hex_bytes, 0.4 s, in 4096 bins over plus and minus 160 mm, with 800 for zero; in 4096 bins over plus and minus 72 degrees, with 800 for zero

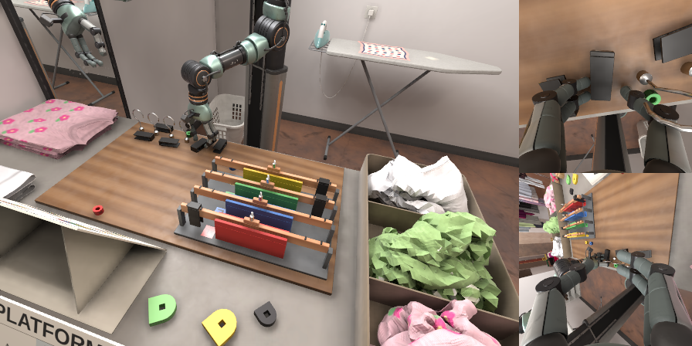R -453 281 823, 59 69 -42, -68 71 20, 32, tips 0 -25 145, 12 24 147, -12 24 146. L -170 546 816, 0 100 0, -86 0 52, 42, tips 0 30 146, 12 -29 147, -12 -29 146. Base. Camera 1397, 4 64 76, 100 -6 0

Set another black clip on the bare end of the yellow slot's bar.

800800800800800800BEB80080080080080080080080080080081681A800800800A9E800800800800800800800800800800800800
